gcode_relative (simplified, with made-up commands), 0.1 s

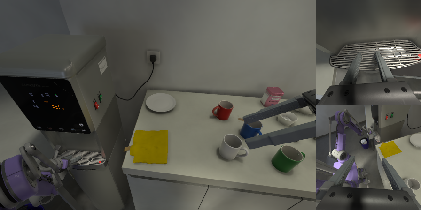R 267 -159 619, 10 75 -65, 92 -32 -23, 80. L 490 526 58, 71 -1 -71, 0 -100 2, 41. Camera 42 8 854, 77 7 -64, 9 -100 0

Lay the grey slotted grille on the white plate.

T2 G91 G1 X0.0 Y0.1 Z1.0 A0.0 B0.0 C0.0 S38.3
